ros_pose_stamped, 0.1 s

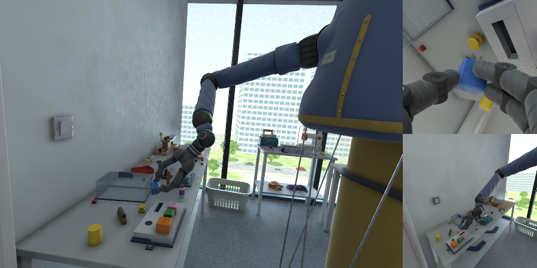R 731 -183 133, 67 1 -74, -52 72 -46, 21, tips 0 -23 176, 15 12 175, -15 28 179. Base. Camera 700 582 464, -16 -98 -15, -99 15 7
pose: {position: {x: 0.7309, y: -0.1830, z: 0.1334}, orientation: {x: -0.353, y: 0.863, z: -0.129, w: 0.336}}
gripper: {position: 0.0207}
thumb: {thumb_x: 0.0000, thumb_y: -0.0230, thumb_z: 0.1765}
index: {index_x: 0.0152, index_y: 0.0125, index_z: 0.1747}
middle: {middle_x: -0.0152, middle_y: 0.0278, middle_z: 0.1786}
base: {forward: 0.0000, left: 0.0000, turn_left: 0.000}

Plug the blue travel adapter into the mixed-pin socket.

pose: {position: {x: 0.7059, y: -0.1809, z: 0.1315}, orientation: {x: -0.276, y: 0.886, z: -0.110, w: 0.357}}
gripper: {position: 0.0060}
thumb: {thumb_x: 0.0000, thumb_y: -0.0139, thumb_z: 0.1734}
index: {index_x: 0.0152, index_y: 0.0139, index_z: 0.1757}
middle: {middle_x: -0.0152, middle_y: 0.0103, middle_z: 0.1731}
base: {forward: 0.0000, left: -0.0001, turn_left: 0.000}
